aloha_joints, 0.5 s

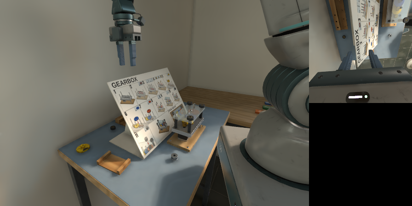R joints 2 20 -27 95 10 68 78, 509 -190 1175, -1 1 -100, -95 32 1, 44. Torso joints 600. Base. Camera 273 320 1231, 24 -90 -37, -97 -25 -1
[0.034, 0.341, -0.470, 1.661, 0.168, 1.191, 1.356, 0.40, 0.600, 0.000, 0.000, 0.000]

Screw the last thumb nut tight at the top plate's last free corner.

[0.058, 0.432, -0.457, 1.550, 0.202, 1.218, 1.349, 0.40, 0.600, 0.000, 0.000, -0.001]
